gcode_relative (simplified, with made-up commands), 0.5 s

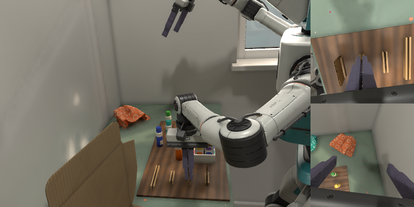R 641 -210 441, 50 0 -87, 0 -100 0, 128. L 379 303 43, -1 0 -100, 96 29 0, 3. Base. Camera 95 1050 631, 43 -82 -37, -90 -44 -7

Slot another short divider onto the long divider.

T2 G91 G1 X3.0 Y-20.8 Z69.3 A-0.3 B0.2 C-12.0 S0.0
